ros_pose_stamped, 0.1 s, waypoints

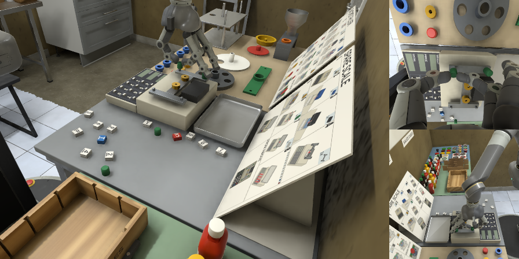R 439 489 108, 3 0 -100, 100 6 3, 10, tips 0 -19 158, 30 111 167, 0 15 160, -30 111 168. Camera 847 -178 470, -35 69 -63, 86 50 7
pose: {position: {x: 0.4386, y: 0.4891, z: 0.1076}, orientation: {x: 0.685, y: 0.728, z: 0.012, w: 0.012}}
gripper: {position: 0.0101}
thumb: {thumb_x: 0.0000, thumb_y: -0.0187, thumb_z: 0.1582}
index: {index_x: 0.0303, index_y: 0.1107, index_z: 0.1673}
middle: {middle_x: 0.0000, middle_y: 0.0147, middle_z: 0.1605}
ring: {ring_x: -0.0303, ring_y: 0.1111, ring_z: 0.1680}

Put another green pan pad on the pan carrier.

pose: {position: {x: 0.4386, y: 0.4886, z: 0.1023}, orientation: {x: 0.685, y: 0.728, z: 0.012, w: 0.012}}
gripper: {position: 0.0000}
thumb: {thumb_x: 0.0000, thumb_y: -0.0166, thumb_z: 0.1568}
index: {index_x: 0.0303, index_y: 0.1103, index_z: 0.1675}
middle: {middle_x: 0.0000, middle_y: 0.0122, middle_z: 0.1596}
ring: {ring_x: -0.0303, ring_y: 0.1146, ring_z: 0.1661}
